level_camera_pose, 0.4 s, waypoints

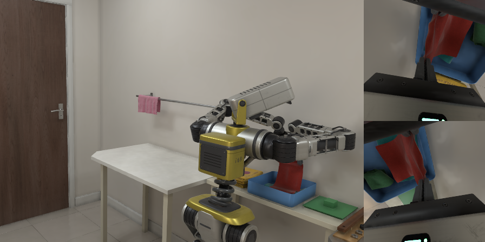R 644 461 1659, 27 94 22, 72 -35 60, 2. L 576 459 1741, 27 94 23, -72 35 -60, 3. Base. Camera 649, 1 16 99, 100 -4 0
R661615665527594522572465560002 L644615685527594523428535440003 B500500500

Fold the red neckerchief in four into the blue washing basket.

R665622667527594523572465560003 L647621688527593523428536440004
